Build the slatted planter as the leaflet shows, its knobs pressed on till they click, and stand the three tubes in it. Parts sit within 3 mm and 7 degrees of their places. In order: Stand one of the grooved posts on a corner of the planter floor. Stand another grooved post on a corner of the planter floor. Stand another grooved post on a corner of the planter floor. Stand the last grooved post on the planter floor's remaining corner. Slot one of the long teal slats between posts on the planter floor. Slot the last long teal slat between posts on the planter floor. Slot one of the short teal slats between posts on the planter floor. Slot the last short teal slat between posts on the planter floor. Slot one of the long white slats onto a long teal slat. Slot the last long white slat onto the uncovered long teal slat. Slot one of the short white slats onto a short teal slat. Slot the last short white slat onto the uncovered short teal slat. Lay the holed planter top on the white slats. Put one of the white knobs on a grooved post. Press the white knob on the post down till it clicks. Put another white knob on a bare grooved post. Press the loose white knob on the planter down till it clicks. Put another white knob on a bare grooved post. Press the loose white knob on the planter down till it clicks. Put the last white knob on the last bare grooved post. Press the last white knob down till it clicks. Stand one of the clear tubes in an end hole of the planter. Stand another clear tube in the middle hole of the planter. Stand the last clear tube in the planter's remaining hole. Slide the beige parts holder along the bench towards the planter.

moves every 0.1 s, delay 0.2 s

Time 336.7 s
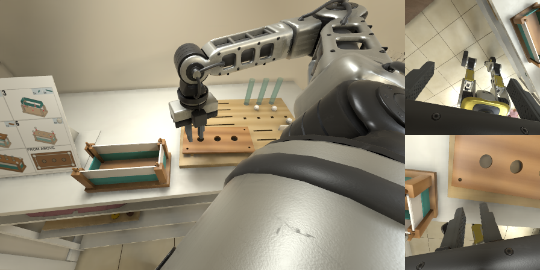C548 R503591330500600500587500549023e575528336 L410523251500600500566500575110e404481180 E451548

R551506519500480499500e544522457
R551507519500480500503e538520454
R552507520500480499500e531515456
R551506520500480499500
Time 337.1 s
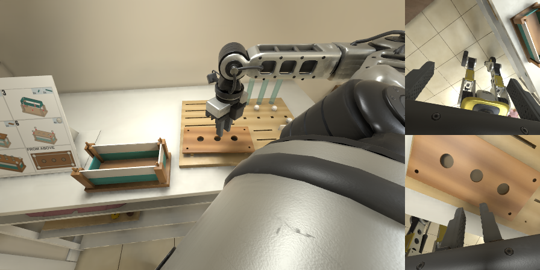C548 R525593338500600500569501572026e594537317 L410523251500600500566500575110e405481180 E451548

R551506520500480500500
R551506519500480500500e516505465
R551506519501480500500e511503471
R551506520501480499500e508502477
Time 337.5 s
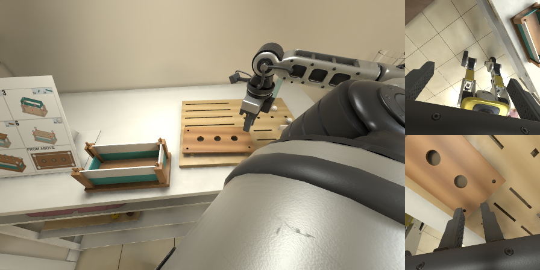C548 R547596346500600499546501589026e603541300 L410523251500600500566500575110e405481180 E451548

R551506520500480499500e506501482
R551506519500480500503e504498487
R551507519500480500500e503499490
R548507518501481500500e501499496
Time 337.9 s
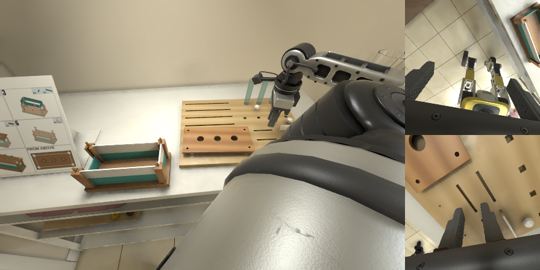C548 R566598353500600500523500597027e605541292 L410523251500600500566500575110e405481180 E451548

R537508514501485499500e500499500
R525509510500489499500e500499501
R512507505
R504503502500498500500
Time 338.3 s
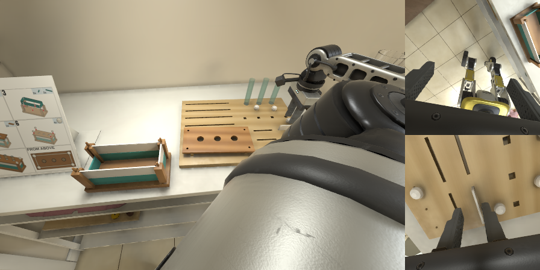C548 R585602360500600500497500600029e606540291 L410523251500600500566500575110e404481180 E451548

hold
hold
R499512500500500500492
R499524500
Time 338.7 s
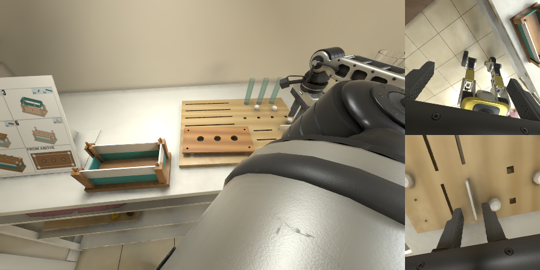C548 R586602360500600500495500600029e606540291 L410523251500600500566500575110e405481180 E451548

R500527500e498507503
R500521500
R500512500
R500505500501500500479
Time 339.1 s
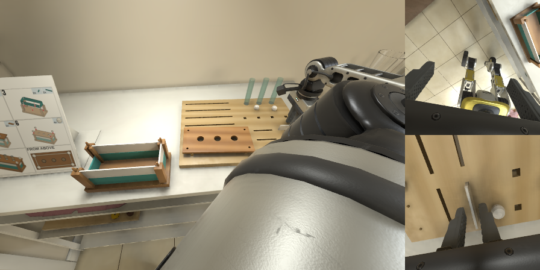C548 R586612360500600500495500600021e605542292 L410523251500600500566500575110e405481180 E451548

hold
R500501500500500500500
hold
R499499500
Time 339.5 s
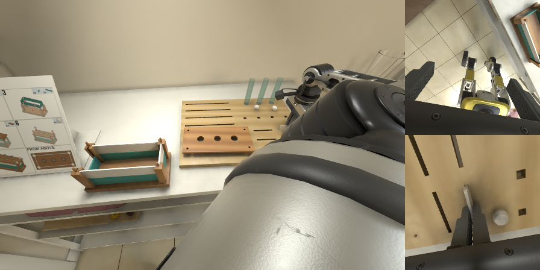C548 R586613360500600500495500600004e605543292 L410523251500600500566500575110e405481180 E451548

R498488500
R493477498500502500500
R474476493500507500500e501498498
R453481487500512500500e499501503
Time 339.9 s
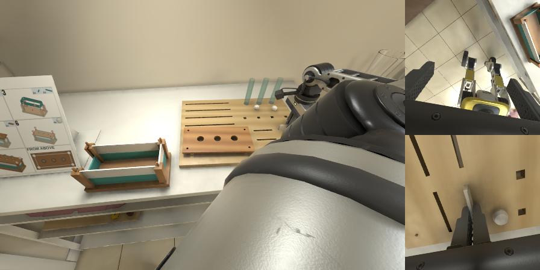C548 R586610360501600500496500600004e605541292 L410523251500600500566500575110e404481180 E451548

R442485484500515500500e497502509
R439487483500516500500e495500516
R438488482500516501500e492498523
R438488482499516501500e489498529
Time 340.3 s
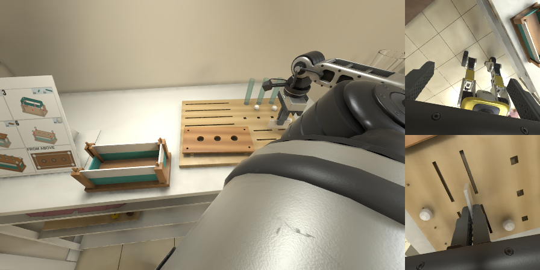C548 R566602355501600501514499599004e604541295 L410523251500600500566500575110e405481180 E451548

R438487483499517501500e484497536
R438487483500517500500e479493542
R438487482500517500500
R438487482500516501500
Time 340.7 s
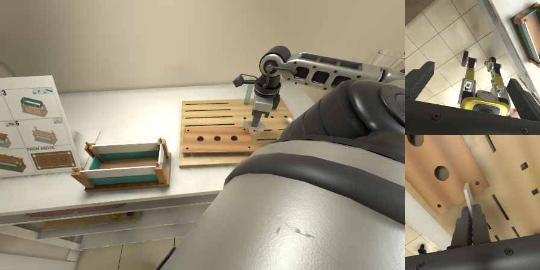C548 R539597348501600500537500593004e598540310 L410523251500600500566500575110e404481180 E451548

R438487483500516501500
R438488483500517501500
R438488483499517500500
R438487483499517501500
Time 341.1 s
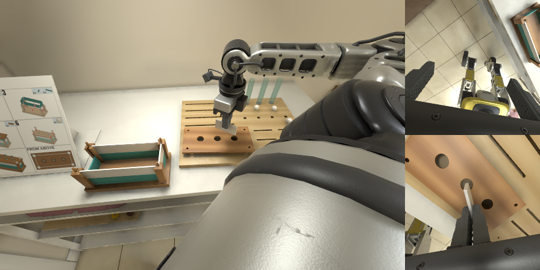C548 R510591339501600500559499580004e581530331 L410523251500600500566500575110e405481180 E451548

R438487483500517501500e436474529
R438487482500517501500e433473521
R438487482500516500500
R438488483500516500500
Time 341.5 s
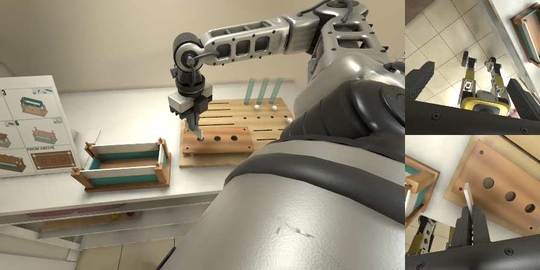C548 R487587333501600500575500566004e553520344 L410523251500600500566500575110e404481180 E451548

R438487483500516501500
R438487482500516501500
R438487482500516501500e439488488
R438488482500516500500
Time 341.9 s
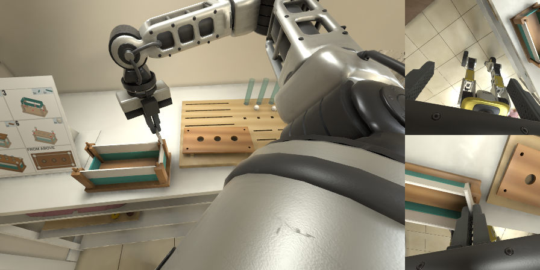C548 R460581326501600500589500546004e525513345 L410523251500600500566500575110e405481180 E451548

R438487483501516500500
R439490483501516501500
R442500484500515501500
R448512485500513501500
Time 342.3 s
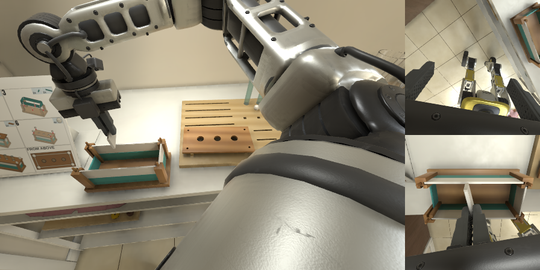C548 R431575318501600500598499521004e499510336 L410523251500600500566500575110e405481180 E451548

R466522491500509501500
R484525497501504501500
R496517501
R500506501500500500500
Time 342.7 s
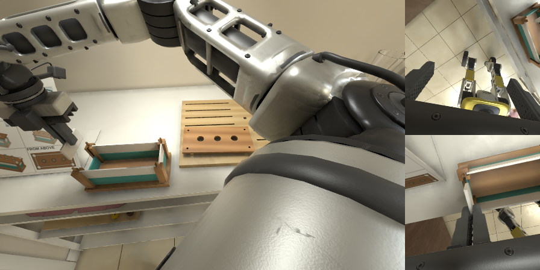C548 R415582313500600500600500507004e485516327 L410523251500600500566500575110e405481180 E451548

R500501501
hold
hold
hold
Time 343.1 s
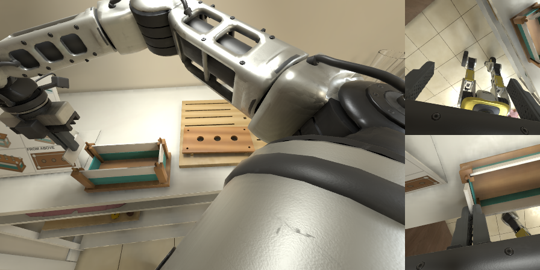C548 R415584313500600500600500507004e485517327 L410523251500600500566500575110e405481180 E451548

R500502500
R500505500
R500506500
R500506500
R500506500
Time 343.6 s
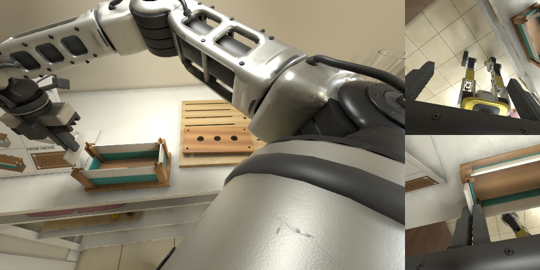C548 R415585313500600499600500507004e484518327 L410523251500600500566500575110e405481180 E451548

R500506500
R500506500
R500506500
R500506500
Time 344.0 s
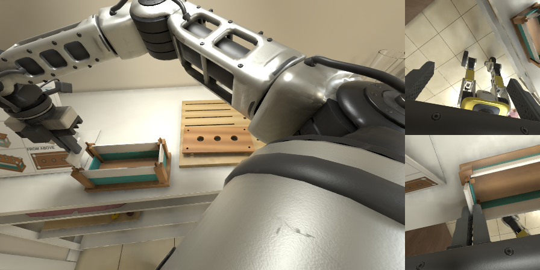C548 R415588313500600500600500507004e484519327 L410523251500600500566500575110e405481180 E451548

R500506500
R500505500
R500503500
hold
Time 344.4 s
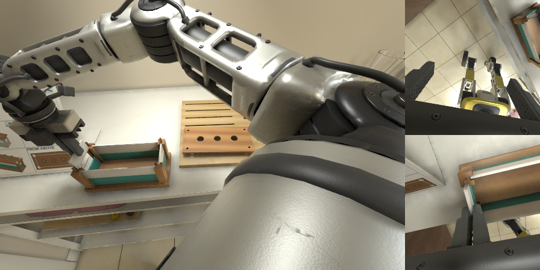C548 R415590313500600500600500507004e484521327 L410523251500600500566500575110e405481180 E451548

hold
R501509500
R501518500
R500520500
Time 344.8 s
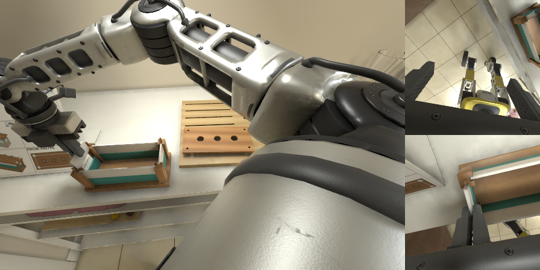C548 R415591313500600500600500507004e484521327 L410523251500600500566500575110e405481180 E451548

R499515500
R500510500
R500506500500500500516
hold
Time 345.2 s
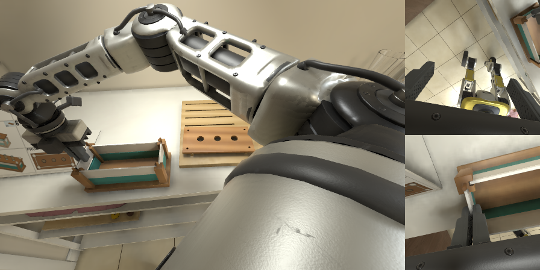C548 R415598313500600500600500507004e483525327 L410523251500600500566500575110e405481180 E451548

hold
hold
R501497500
R505482502500498501500
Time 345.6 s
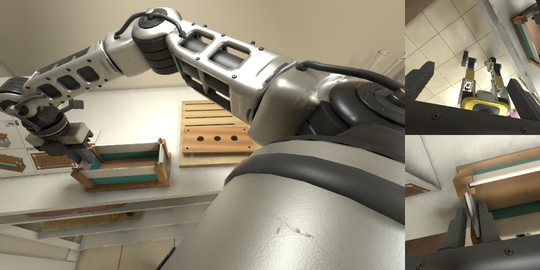C548 R415599313500600500600500507020e483525327 L410523251500600500566500575110e405481180 E451548

R512466505500495501506
R528464512500488500500
R544472518500481499505e542478526
R553486522500477500500e550485528
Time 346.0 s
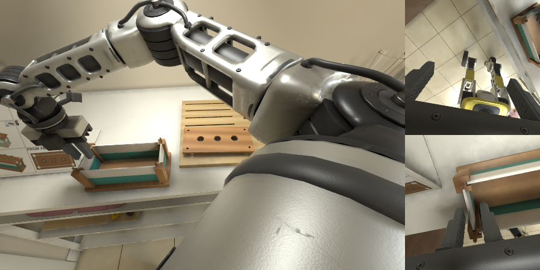C548 R421588316500600500599500516026e490519332 L410523251500600500566500575110e405481180 E451548

R557496523500475500505
R558503524500474499500
R558506524500474499505
R558507524500474499500
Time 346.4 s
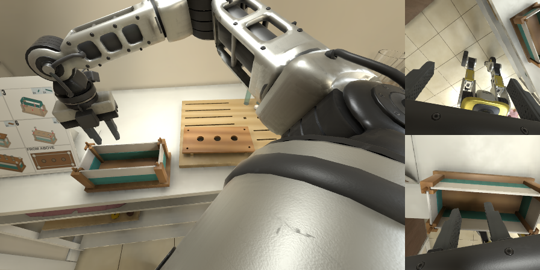C548 R444585325499600500587501549036e513515343 L410523251500600500566500575110e405481180 E451548

R558506524500475499505
R557506524500475499500
R557507523500474499505e561509498
R557506523500474500500e561511492
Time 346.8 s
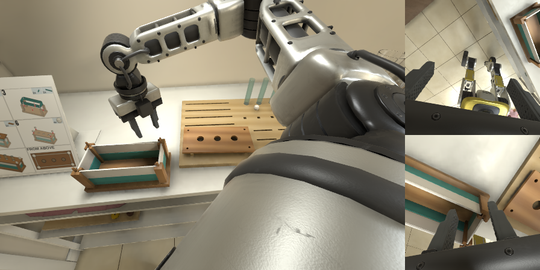C548 R466587334500600500567500575046e539518346 L410523251500600500566500575110e405481180 E451548

R557506523500475500505e561512486
R558506524500475499500
R556506524500475499505
R553511522500476499500
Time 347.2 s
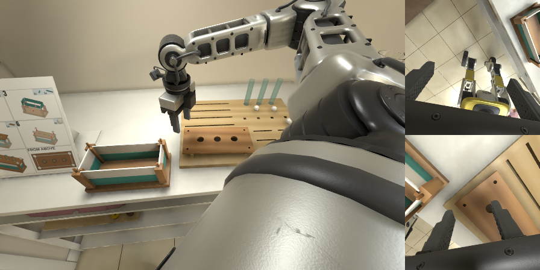C548 R490590343500600500535500594056e564524341 L410523251500600500566500575110e404481180 E451548

R547517519500478499500
R532521513500485499500
R516522507500492500500
R505515502
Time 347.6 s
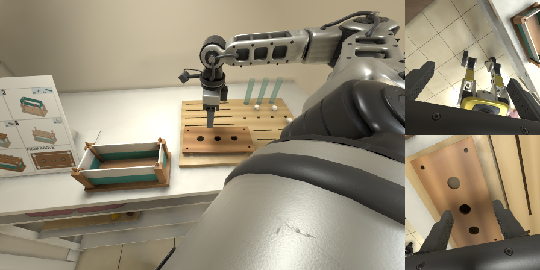C548 R511595352500600500503500600061e580530331 L410522251500600500566500575110e404481180 E451548

hold
R500500500
hold
R500502500
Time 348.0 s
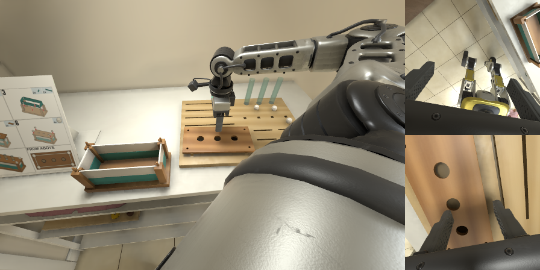C548 R514600353500600500498500600061e581531331 L410523251500600500566500575110e405481180 E451548

R500514500
R500526500
R500528500
R500523500
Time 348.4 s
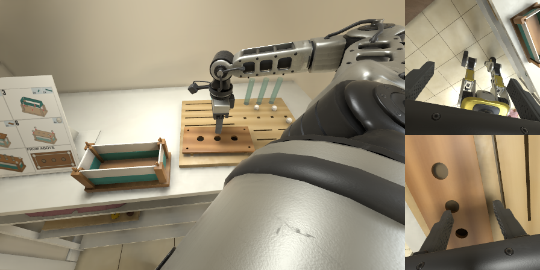C548 R514608353500600500498500600061e580531332 L410523251500600500566500575110e405481180 E451548

R500514500
R500506500
hold
hold
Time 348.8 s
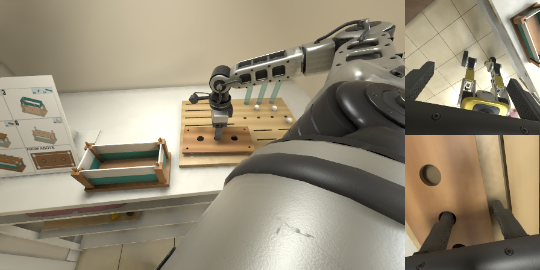C548 R514613353500600500498500600061e578531333 L410523251500600500566500575110e405481180 E451548

R500500500500500500460
R500500500500500500460
R500500500500500500460
R500500500500500500490
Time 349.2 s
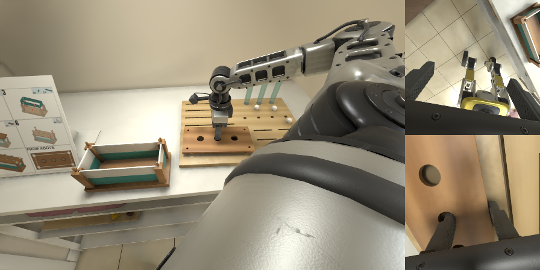C548 R514613353500600500498500600046e578531333 L410523251500600500566500575110e405481180 E451548

R500497500500500500490
R499484499500500500490
R496469498
R490458493
R484455488
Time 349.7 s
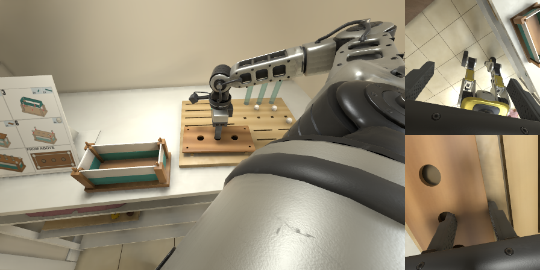C548 R513606353500600500498500600046e579531332 L410522251500600500566500575110e405481180 E451548

R475460483
R467468478500499500500
R461478474
R459485472499499500500
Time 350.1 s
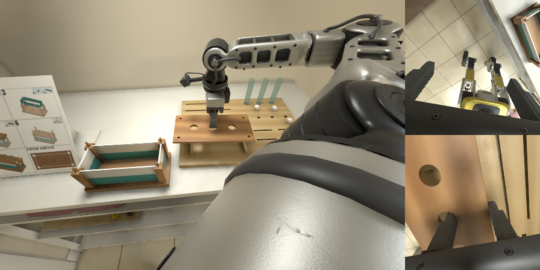C548 R505591347500600500498500600046e574528336 L410522251500600500566500575110e404481180 E451548

R458492470499499500500e456484519
R457496470500499500500e451482516
R457499470500498500500
R457500471
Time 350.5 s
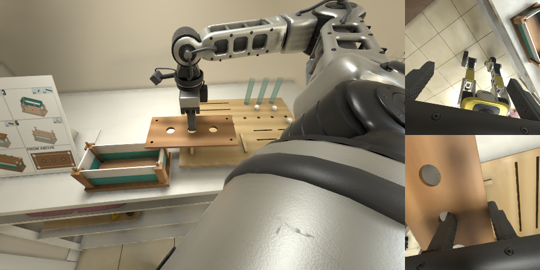C548 R488586335500600500497500600046e556522344 L410523251500600500566500575110e404482180 E451548

R457500470
R457500470500499501500
R457500471
R460501473499498501500
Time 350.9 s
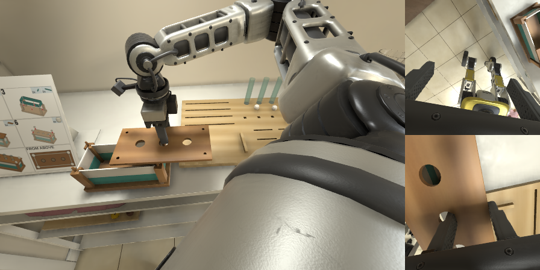C548 R467585321501600501495499600046e533517346 L410522251500600500566500575110e405481180 E451548

R469505479
R480508486
R491506493
R497502498500500500500
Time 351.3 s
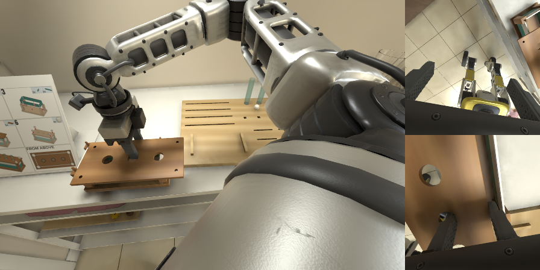C548 R453587312500600500493500600046e516518344 L410522251500600500566500575110e405481180 E451548

R500500500
hold
hold
hold
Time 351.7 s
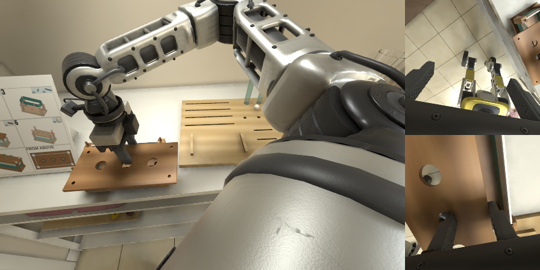C548 R453588312500600500493500600046e515518344 L410522251500600500566500575110e405481180 E451548

R492499511e497497499
R483498521
R477497526
R477499525
R483503519
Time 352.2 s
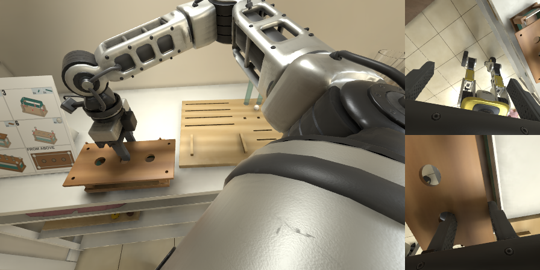C548 R448588317501600500493500600046e513519343 L410523251500600500566500575110e404481180 E451548

R490507512
R495505506
hold
R500500500
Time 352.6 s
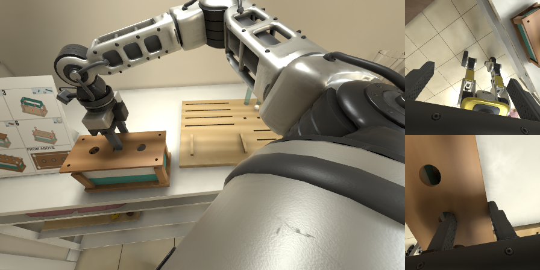C548 R442590325500600500493500600046e510520343 L410523251500600500566500575110e405481180 E451548

R500500500499500500500
R500500500
hold
hold
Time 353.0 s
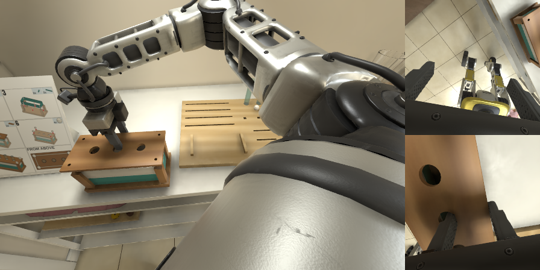C548 R441590325500600499493501600046e510521343 L410523251500600500566500575110e405481180 E451548

R501502500
R501504500
R500506500
R500505500
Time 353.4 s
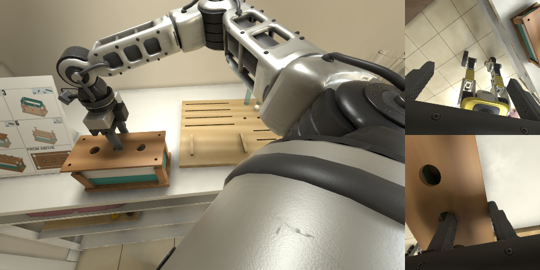C548 R442591325500600499493501600046e510521343 L410523251500600500566500575110e405481180 E451548

R500505500
R500505500
R500506500
R500506499
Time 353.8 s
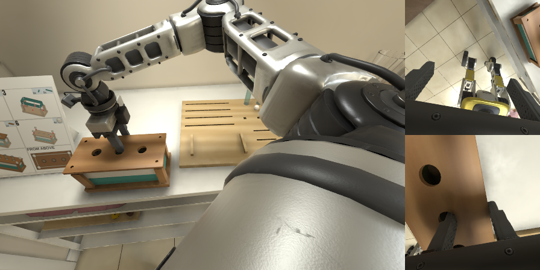C548 R442594325500600499493501600046e509522343 L410523251500600500566500575110e405481180 E451548

R500505499
hold
hold
hold
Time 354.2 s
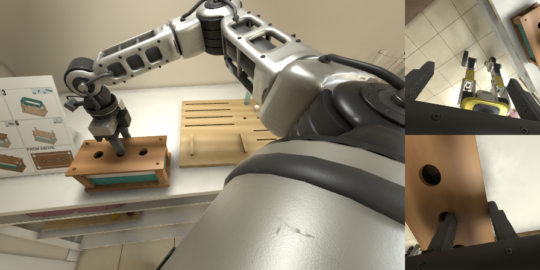C548 R442595325500600499493501600046e509523343 L410523251500600500566500575110e405481180 E451548

R500500500
R499501500500500501515
hold
R500500500500500500500
hold
R502498501
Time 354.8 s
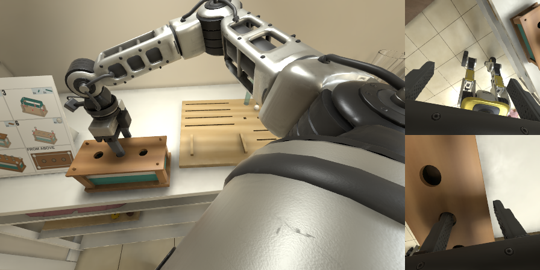C548 R441596325500600499493501600061e509523343 L410523251500600500566500575110e405481180 E451548

R511486503500499500500
R523475506500497500496
R539480509500495500500
R551493511500494500500
R556502512500494499500e555499506
